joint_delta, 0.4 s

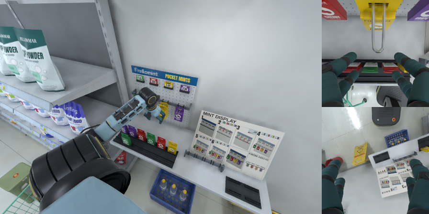R joints -13 146 46 101 -33 94 134, 375 -169 592, 0 0 -100, 0 100 0, 112, tips 19 -66 131, 19 66 131, -19 66 131, -19 -66 131. L joints 0 47 11 108 41 -93 115, 461 455 233, 30 11 -95, 34 -94 0, 62, tips 19 39 131, 19 -39 131, -19 -38 131, -19 39 131. Torso joints 852. Base. Head 45 40. Camera 114 61 762, 54 54 -64, 71 -71 0

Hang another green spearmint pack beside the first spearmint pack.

R499501500499499499499500t500500500i500500500m500500500r500500500 L223435770632550508403499t500500500i500500500m500500501r500500500 B500500500 E499500
